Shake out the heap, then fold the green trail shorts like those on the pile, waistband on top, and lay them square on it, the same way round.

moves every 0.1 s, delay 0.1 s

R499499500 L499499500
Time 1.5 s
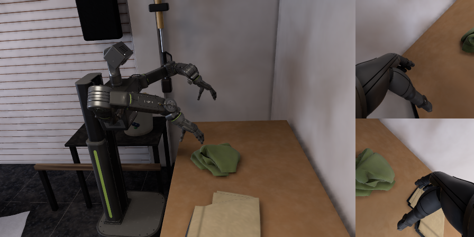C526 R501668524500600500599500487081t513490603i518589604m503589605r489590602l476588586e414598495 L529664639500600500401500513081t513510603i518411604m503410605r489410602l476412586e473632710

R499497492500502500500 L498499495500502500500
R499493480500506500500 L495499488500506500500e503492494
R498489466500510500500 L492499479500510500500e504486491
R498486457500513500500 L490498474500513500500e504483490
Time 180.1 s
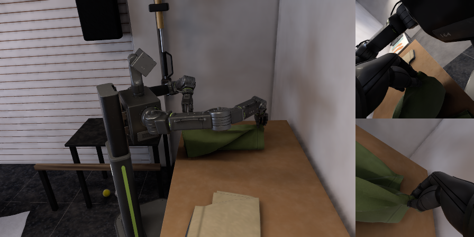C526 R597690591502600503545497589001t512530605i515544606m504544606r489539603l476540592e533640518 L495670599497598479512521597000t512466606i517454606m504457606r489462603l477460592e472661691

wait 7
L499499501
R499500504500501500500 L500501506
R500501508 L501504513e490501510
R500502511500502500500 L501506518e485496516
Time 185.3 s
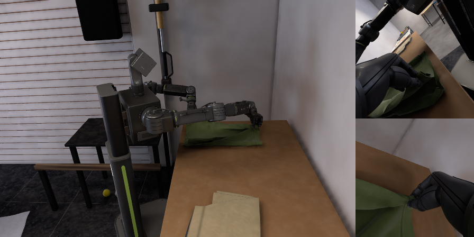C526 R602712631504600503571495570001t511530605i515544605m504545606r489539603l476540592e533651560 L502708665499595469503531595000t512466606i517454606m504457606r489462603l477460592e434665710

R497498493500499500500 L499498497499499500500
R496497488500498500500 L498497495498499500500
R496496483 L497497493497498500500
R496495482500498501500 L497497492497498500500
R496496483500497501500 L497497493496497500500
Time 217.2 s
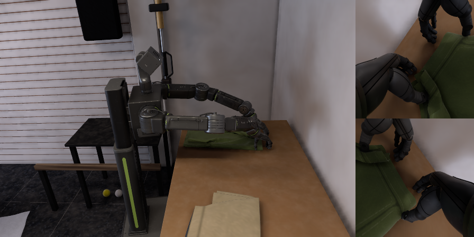C526 R602723586502600500597498525055t512505605i518573605m503573605r489574602l477574592e529652530 L606723616500600500413500549055t513495605i518427606m503427605r489427602l477426592e521660660

R501484501499500504500t501500500 L498502501501500501500
R501488506499500505500t499499500 L499502501501500502500
R503493515499500505500 L499502500502500503500
R503499519499500505500
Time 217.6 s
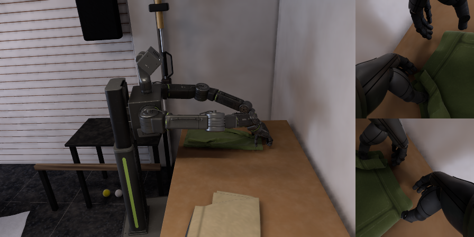C526 R602718587497600499597503525055t513506604i518573605m503573605r489574602l477574592e529650531 L606724616498600501413498549055t513494605i518427606m503427605r489427602l477426592e522660659

R502503516499500504500 L499502500502500502500t499499500
R500508509 L499502501501500502500
R499514504 L499502500501500502500
R499514501 L498502500501500501500
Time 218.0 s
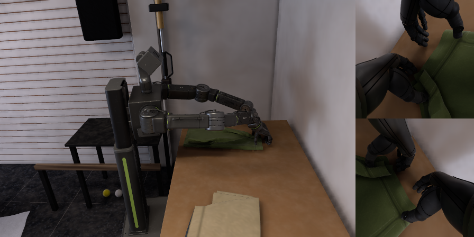C526 R603720592492600498597508525055t513505604i518573605m503573605r489574602l477574592e529652538 L606724616495600503413494549055t513494605i518427606m503427605r489427602l477426592e522660656

R499510500
hold
hold
hold
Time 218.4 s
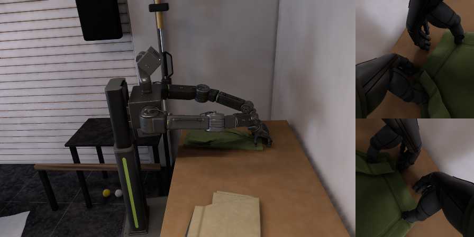C526 R603723592493600498597508525055t513505604i518573605m503573605r489574602l477574592e529655539 L606724616494600503413493549055t512494604i518427605m503427605r489427602l477426592e522660655

hold
R499500500 Lt500499500
R499501500
R499502500 L499501501
R498503500
R498503500
hold
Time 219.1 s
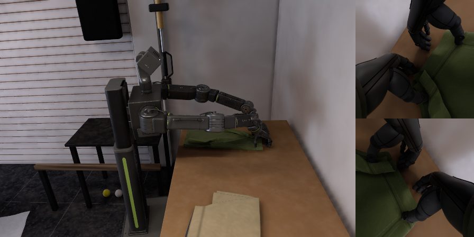C526 R603724592493600498597507525055t513505604i518573605m503573605r489574602l477574592e529655540 L606724616494600503413493549055t512495604i518427605m503427605r489427602l477426592e522660654

hold
Rt500503500i500498500m501497500r500497500l500499500 L498502501t500496500i500502499m500503500r500502500l500501500
R498503499t500506500i500497500m501499500r500494500l500495500 L497502502t500495500i500501500m500501500r500505500l500505500
R497502499t501513500i500493500m500497500l499495500 Lt501487500i500506500m500503500r500506500l500504500
R496502499t501521498i500488500m500495500r500496500l499498499 L496501503t501478498i500510500m500506500r500505500l500502499
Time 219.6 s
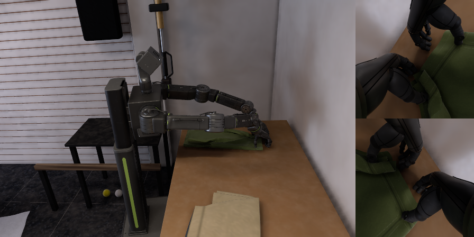C526 R603724592493600498597507525053t512506604i517573605m504572605r489571602l478570593e529655540 L606724616494600503413493549053t512494604i518428605m503428605r489429602l477430593e522660655

R495502499t501522497i500488500m500494500r500497500l499500498 L496501502500500500500t501478497i500511499m500506499r500503500l499500498
R496502499t502524494i500487498m500491499r500495500l500497498 L497502502t502475494i500512498m500509499r500505500l499502498
R497502499t502521493i500487497m500490498r500492500l500494499 L497502501t502477493i500513498m500510499r500507500l499506498
R497502499t502514496m500491499r500492500l500493500 L497501502m500509499r500507500l500506499
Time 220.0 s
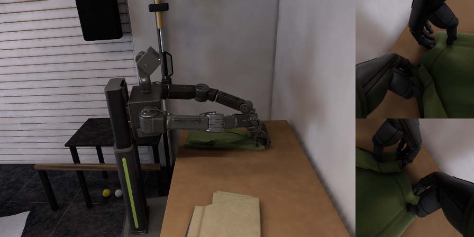C526 R601724592493600498597508525023t513526602i517560605m504565605r489565602l477566592e529655538 L605724617494600504413493549026t513475603i518439604m503435604r489435602l477435593e522660656

R496501499i500493499m500494500r500493500l500493500 L496501502i500510498m500507499r500507500l500506500
R495501499t500501501i500496500r500494500l500495500 L495500503t501497500m500505500r500507500l500506500
R495501499t500502500i500495499m500496500r500495500l500495500 L495500502m500504500r500506500l500505500
R495501499i499494499r500496500l500496500 L495501502t500500501i499506499r500504500l500504500
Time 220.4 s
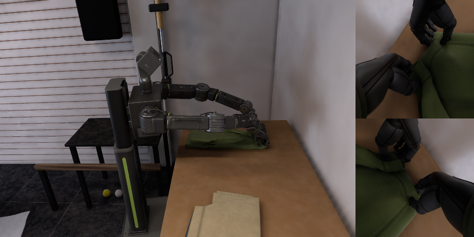C526 R601724592493600498597507525006t514536600i518553604m503557604r489556602l477558592e529654537 L604724617494600503413493549004t514462599i518446604m503444604r489444602l477442592e522659659

R495502498t500504499i499493498m500496499r500497500 L496501503t500497500i499507499m500504499r500503500l500503500
R495502498t501511496i499490497m500495499l500498500 L495502503t501491496i499510497m500506498
R495502498t501512495i500489497m500495499r500498500l500498500 L495501503t501489496i500512497r500502500l500502500
R495502499t501512495m500495499 Lt501489495m501506498r500502500l500502500
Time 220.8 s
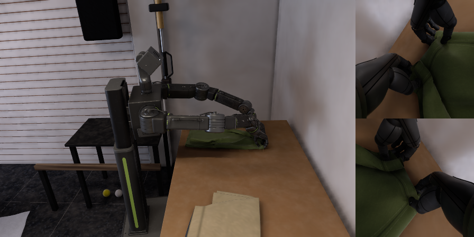C526 R600724592493600498597507525003t515537600i517552604m503554604r489552602l477554592e529654536 L603724618494600503413493549003t514462600i517447604m503446604r489448602l477447592e521659660

R495502499i500487496m500494499r500498500l500498500 L496501502m501507498
R495503499t501511495r500497500l500498500 L496502503t501488495i499512496m500508498r500502500l500502500
R495502499t501511495i499486496m500495499l500498500 L495502503r500502500l500502500
R494502499t501512494i499486495r500497500l500498500 L495501503i499512496r500502500
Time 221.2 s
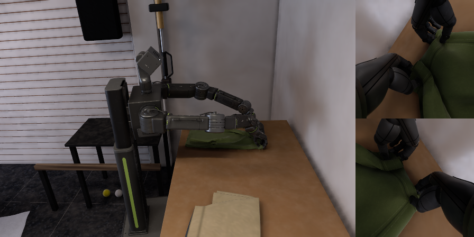C526 R599724591493600498597507525000t515540600i518552605m503551604r489550602l477551592e529653535 L602724618494600503413493549001t514461600i518448605m504447605r489450602l477449592e521658662

Ri499485495m501495498l500498500 L496501503t501488494i499513495m501507497r500502500l500502500
R496503499t501513494m501495498r500498500l500498500 Li499514495m501507498
Lt501488494
Rm500495498l500499500 Lr500501499
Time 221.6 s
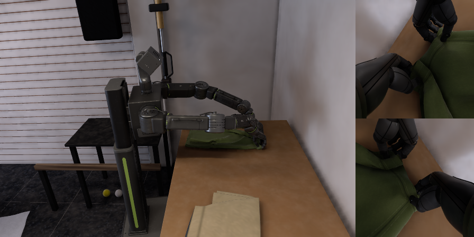C526 R598724591493600498597507525000t515540600i519552605m504550604r489547602l477549592e529653534 L601724619494600503413493549000t514460600i518448605m503449604r489452603l477451592e521658663

R498502499i498485494m500494498l500499500 Lt501487494m500507497r500502499l500501500
Rr500499500
R498503499i498484494 Li499514495r500501500
L498502500
Rt501513493
Lr500501500
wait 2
R495496500 L495495501
R492489500500500500500 L492488502500500500500
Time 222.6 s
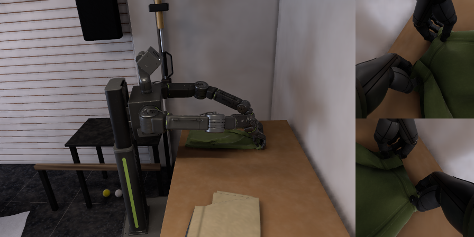C526 R597724591493600498597507525000t514541600i517552605m503549604r489546602l477547592e529653534 L601724619494600503413493549000t514460600i518448605m503449605r489454602l477452592e521658664

R489482501500500499500 L488482503499500499500
R487477502500499498500r500499500l500499500 L486478503499500498500i499515495m501506498
R486475502500499498500 L484475503499500498500t501486493r500501500l500501500
R485474503501499498500i500484494 L484474503499500498500m501506498
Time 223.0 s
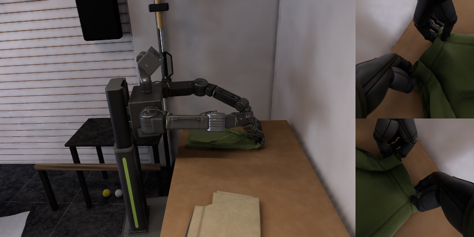C526 R595720591494600498597506525000t514541600i517552605m503548604r489545602l477547592e529649531 L599720619495600503413495549000t514460601i518448605m503451604r489454602l477452592e520654669

R483474503501500498500 L482474504r500501500
R481474503501500498500e496481489 L481474504499500499500t501485492i499516494r500501500l500501500
R479473503501500497500 L478473504498501498500m500506497e491479521
R477473504 L476473504e490480521
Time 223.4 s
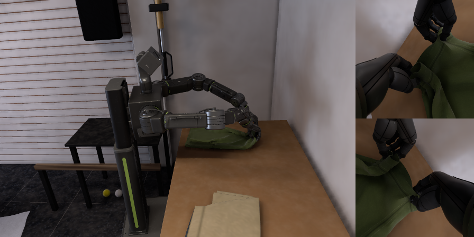C526 R590711592497600499597503526000t514541600i518550605m503548604r489545602l477546592e528643526 L593711620498600502413497549000t514460601i518449606m503452604r489455602l476454592e517647677

R475473504500499498500m500495498 L475473505498501498500r500501500
R474473505500499498500 L474473505m501506498
R473473505501499498500 L473473505499501498500
R473473505501499498500t502514493 L472473505499501498500
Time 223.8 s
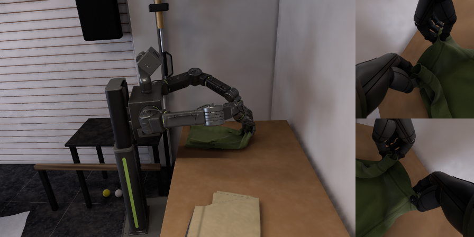C526 R582702593500600500596500526000t514541600i518550605m503548604r489545602l477546592e526636522 L585702621501600500413501550000t514460601i518449606m503452604r489456602l476454592e513640685

R472474504501499498500 L472473505498501498500t501484492m500506497l500501500
R471474505500499497500 L471474505498500498500
R471475505i498484494r500499500e494484495 L471475505498500498500
R471476505500500498500l500499500e494484496 L471476505499501498500
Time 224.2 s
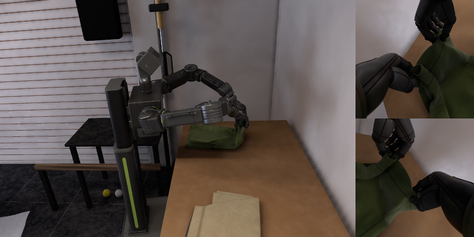C526 R573693595504600501596496527000t513541600i518550605m503548604r489545602l477546592e524631518 L576693623504600498414504550000t514460601i518449606m503452605r489456602l476455592e507636692

R472477505501500498500e493482496 L472477505499501499500m501506497
R472478505501499497500t503514493m501495498e494486497 L472477504499501499500
R472479505e494486497 L472479505498501498500
R472479505501499498500 L472480505
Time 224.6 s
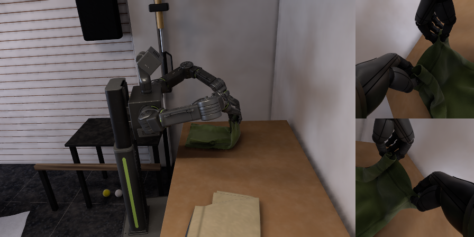C526 R563685596507600502596493527000t512541600i516550606m503548604r489544602l476545592e521625516 L566685624507600497414507551000t514460601i518449606m503452605r489456602l476455592e500632699

R473481505501500498500 L473481505498501498500
R474482504500500498500 L474482505e484492512
R475484504500499498500e493482503 L476484504499500499500
R477485504500499498500e491476505 L477485504499500499500
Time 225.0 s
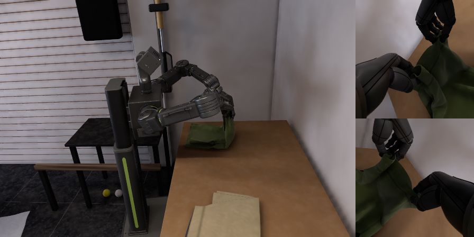C526 R554678597510599503595490528000t512541600i516550606m503548604r489544602l476545592e519621515 L557678625509599494415511551000t514460601i518449606m503452605r489456602l476455592e494630704

R478486504e491478505 L478486503499501499500
R480488504501500499500e493484504 L479487503499501499500
R486491502e496492502 L485492502
hold
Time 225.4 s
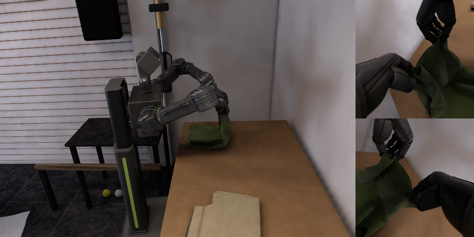C526 R547674599512599503595487529000t512541600i516550606m503548604r489544602l476545592e516614516 L550673626511599493415513552000t514460601i518449606m503452605r489456602l476455592e489629707

R497498499 L498498500500500500500
L500499499
hold
hold
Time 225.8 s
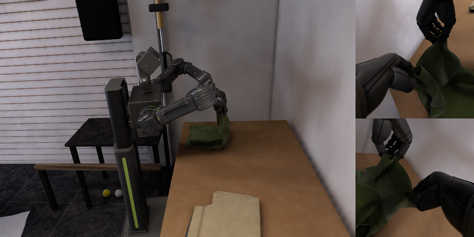C526 R545673599512599504595487528000t512541600i516550606m503548604r489544602l476545592e516613516 L548673627511599493415513551000t514460601i518449606m503452605r489456602l476455592e487629708

hold
hold
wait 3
R500499499 L500499499 B499500500
R501499500 L501499500 B498500499
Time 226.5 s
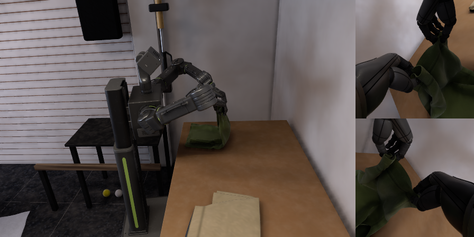C526 R545673599512599504595487528000t512541600i516550606m503548604r489544602l476545592e516613516 L548673627511599493415513551000t514460601i518449606m503452605r489456602l476455592e487629708

R502499500 L502499500 B497500498
R503499501500499499500 L503499501 B496500498
R505499502 L505499502500499500500 B494500498
R507499502 L506499502 B493500497
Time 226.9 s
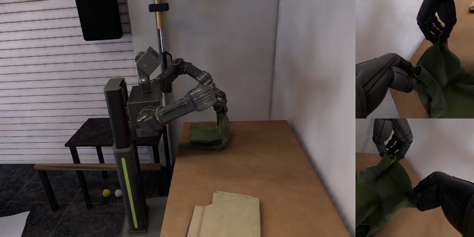C526 R545673598512599504595487528000t512541600i516550606m503548604r489544602l476545592e515613516 L549673626511599493415513552000t514460601i518449606m503452605r489456602l476455592e487629708

R508499503500499500500 L507499503 B492500496
R509499503 L508499503500499499500 B492500496
R510500503500499500500 L509500503 B491501496
R511500503 L510500504500499500500 B489501495
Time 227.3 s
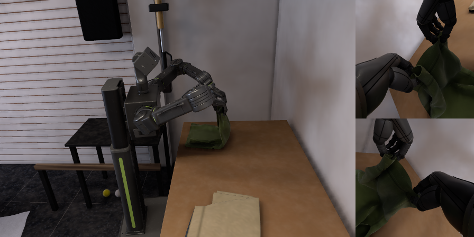C526 R545672598512599504595487529000t512541600i516550606m503548604r489544602l476545592e512614516 L548672626511599493415514552000t514460601i518449606m503452605r489456602l476455592e485629707

R512499504500499500500 L511499505500499500500 B488500494
R513498505 L512498505500498500500 B488500494
R515498504500498499500 L513498504 B487500494
R516500505 L515500505500498500500 B486500494
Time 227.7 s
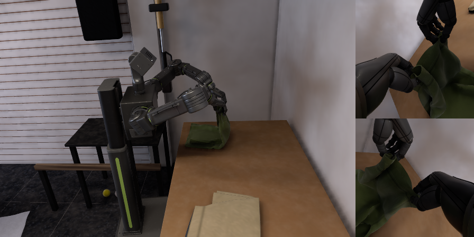C526 R544672598512599503595487528000t512541600i516550606m503548604r489544602l476545592e507615516 L548672626511599493416513552000t514460601i518449606m503452605r489456602l476455592e483629706

R516500505500498499500 L515499506 B485500493
R516499506 L515499506500498499500 B485501493
R518498506501498500500e505503508 L516499506 B484501493
R519499506e505503509 L517499507501498499500 B484501493
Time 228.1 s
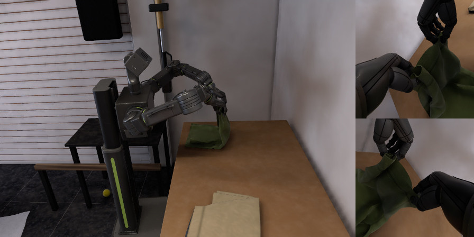C526 R544673598513599503595487528000t512541600i516550606m503548604r489544602l476545592e501616517 L548672626511599493416513552000t514460601i518449606m503452605r489456602l476455592e481630704

R519499506501498500500 L517499507500498500500 B483500492
R519500506500498499500 L517499506500498500500 B483500492
R520499506500498499500 L518499506500498500500 B483500492
R520499506500498499500 L518499507500498499500 B483501492
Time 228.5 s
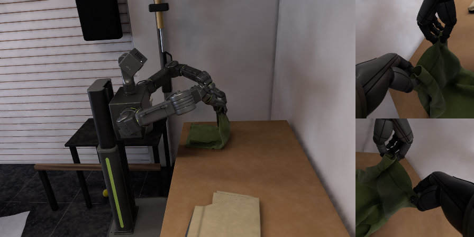C526 R544673598512599503595487528000t512541600i516550606m503548604r489544602l476545592e494617518 L548673626511599493416513552000t514460601i518449606m503452605r489456602l476455592e478630701

R521499507 L519499508500498499500e505498494 B482501491
R521499507500498500500 L519499508500498500500 B482501491
R520498507 L518498507500498500500 B482500492
R520498507501498499500 L518498506500498500500 B482500492
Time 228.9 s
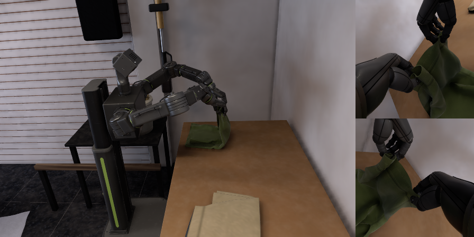C526 R545673598512599503595488528000t512541600i516550606m503548604r489544603l476545592e487620521 L548673626511599493416513552000t514460601i518449606m503452605r489456602l476455592e474630698

R520499506501498499500 L519499506500498499500 B482500492
R520499506e507506515 L518499507501498499500 B482501491
R520499506500498499500e506505515 L518499508501497499500 B483501492
R520500507500498499500 L518499507 B483501492
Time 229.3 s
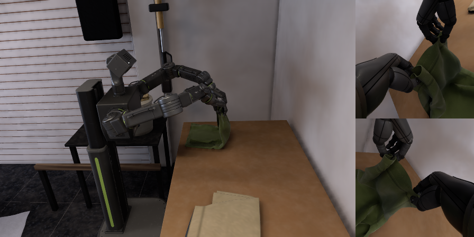C526 R545673598512599504595487528000t512541600i516550606m503548604r489544603l476545592e480622523 L549673626511599493416513552000t514460601i518449606m503452605r489456602l476455592e471631695

R520499506500498499500 L518499507500498500500 B483500492
R519499506 L517499506500498500500 B484500492
R517498505500498499500 L516499506 B485500493
R517499505 L515499505500498499500 B485501493
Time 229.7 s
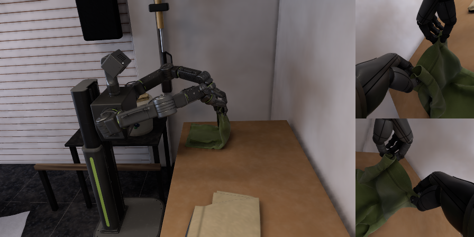C526 R545672598512599503595487528000t512541600i516550606m503548604r489544603l476545592e473624528 L549672626511599493416513552000t514460601i518449606m503452605r489456602l476455592e469631692

R516500505500498500500 L515499506 B485501493
R515499505 L514499506500498499500 B486500494
R514499505 L513499505 B487500494
R514499503501499499500 L512499504 B488500495
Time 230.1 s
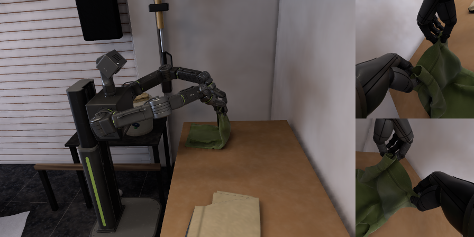C526 R545673598512599503595488528000t512541600i516550606m503548604r489544603l476545592e468627532 L549673626511599493416513552000t514460601i518449606m503452605r489456602l476455592e466632689

R513499504 L511499503500499500500 B489501495
R511499504500498499500 L510499504500498500500 B490500495
R510498504 L509499504 B491500495
R509499502 L508499503 B492500496
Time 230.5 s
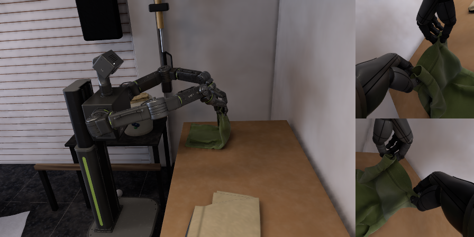C526 R545673598512599503595487528000t512541600i516550606m503548604r489544603l476545592e463630536 L549673626511599493416513552000t514460601i518449606m503452605r489456602l476455592e465633686

R508499501 L507498502 B492501497
R507499502 L506499502500499499500 B493500497
R504499502 L505499502 B495500498
R503499501 L503499501 B496500498
